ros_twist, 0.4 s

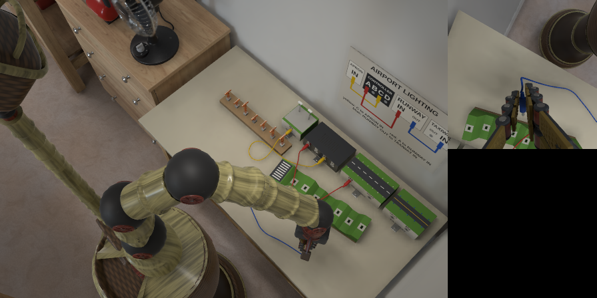R 409 -275 162, -1 1 -100, -57 82 1, 10. Base. Camera 59 -480 1571, 23 40 -89, 78 -62 -8

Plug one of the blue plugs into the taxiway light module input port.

twist: {linear: {x: 0.138, y: -0.246, z: -0.082}, angular: {x: 0.00, y: -0.01, z: -0.86}}
gripper: {position: 0.000}
cmd_vel: {linear: {x: 0.000, y: 0.000}, angular: {z: 0.000}}
